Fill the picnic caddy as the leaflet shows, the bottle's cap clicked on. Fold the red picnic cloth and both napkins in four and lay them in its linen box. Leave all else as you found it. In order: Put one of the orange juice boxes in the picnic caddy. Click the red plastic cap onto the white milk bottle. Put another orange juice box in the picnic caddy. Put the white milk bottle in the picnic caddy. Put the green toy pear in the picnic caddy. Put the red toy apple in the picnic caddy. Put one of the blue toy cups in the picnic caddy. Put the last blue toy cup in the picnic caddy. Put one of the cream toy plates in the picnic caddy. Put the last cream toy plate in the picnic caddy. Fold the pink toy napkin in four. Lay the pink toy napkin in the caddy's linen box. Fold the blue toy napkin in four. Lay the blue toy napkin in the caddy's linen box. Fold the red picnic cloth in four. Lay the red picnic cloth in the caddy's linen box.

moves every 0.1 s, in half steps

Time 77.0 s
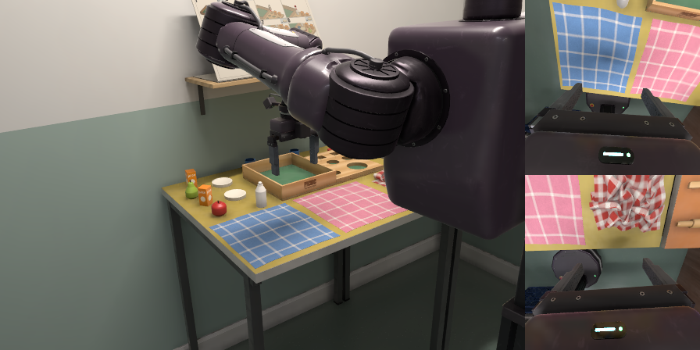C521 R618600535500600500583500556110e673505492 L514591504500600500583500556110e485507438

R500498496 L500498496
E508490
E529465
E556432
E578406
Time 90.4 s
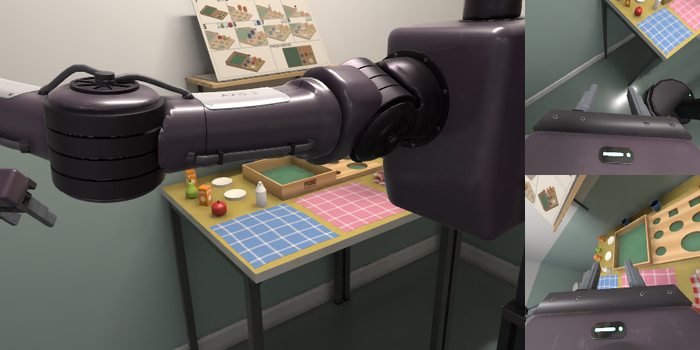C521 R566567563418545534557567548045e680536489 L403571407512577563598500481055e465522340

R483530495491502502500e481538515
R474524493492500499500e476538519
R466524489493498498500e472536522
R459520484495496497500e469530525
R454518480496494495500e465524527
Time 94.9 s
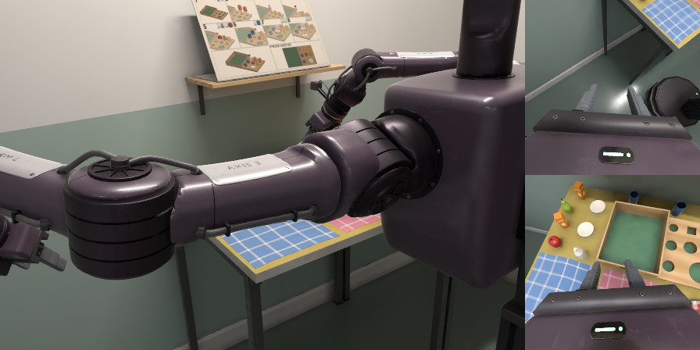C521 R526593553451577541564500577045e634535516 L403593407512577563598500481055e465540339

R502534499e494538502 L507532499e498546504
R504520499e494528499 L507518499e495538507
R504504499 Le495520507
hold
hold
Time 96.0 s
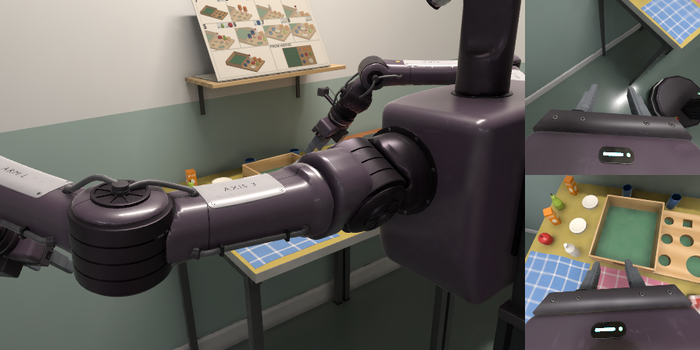C521 R531596555452577543567500575045e640541513 L403597413515576563597500477055e462547346

B500500442
B500500440
B500500445
B500500456
B500500473
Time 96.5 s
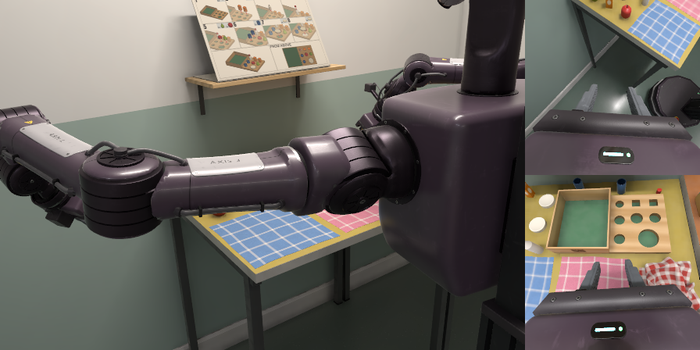C521 R568597563463577552582500558045e663541499 L412597454528577558590500456055e454547372

B501499490
B506495500
B514489502
B524483500
L508498506 B532477499
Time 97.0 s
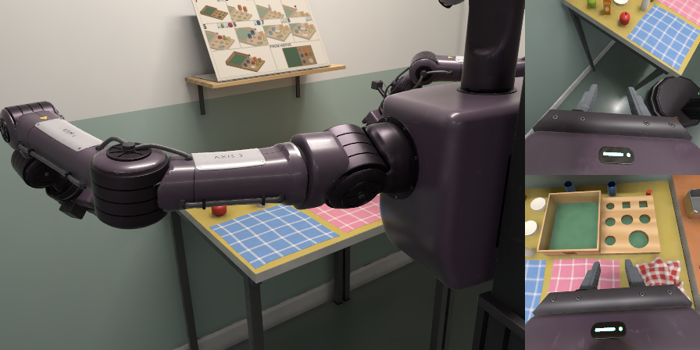C521 R573596569464576554583500556045e667541505 L415597463529576558589500455055e456547381

B539471500
B544467500
B548464500
B550462500
B551462500
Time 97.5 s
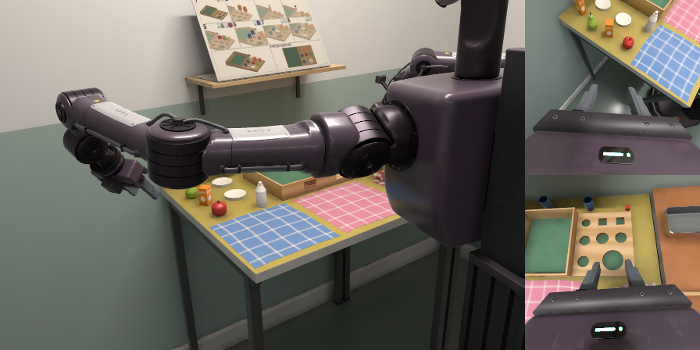C521 R582596596464577553583500556045e677541534 L424597490529577557589500455055e466547411

B551463500
B548465500
B543467500
B537472500
B531477500
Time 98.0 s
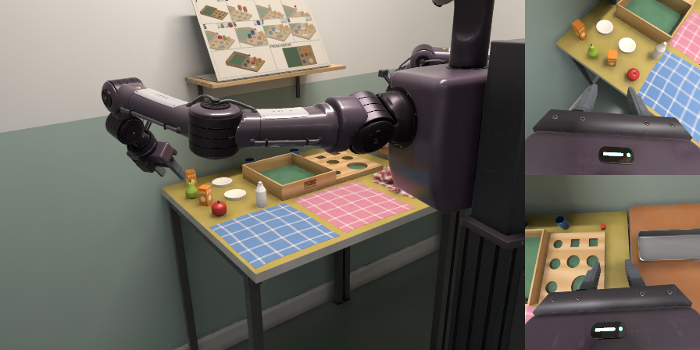C521 R593597630464577553583500556045e687541564 L435597523529577557589500455055e476546440

B523483500
B514489500
B506496500
hold
hold
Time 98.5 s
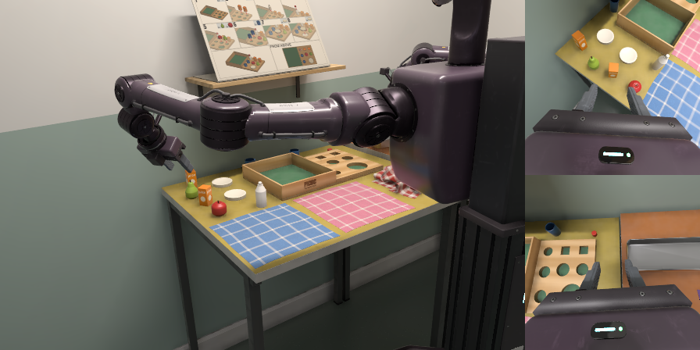C521 R596597638464577553583500556045e690541572 L438596532529577557589500455055e479546449

hold
hold
hold
hold
hold
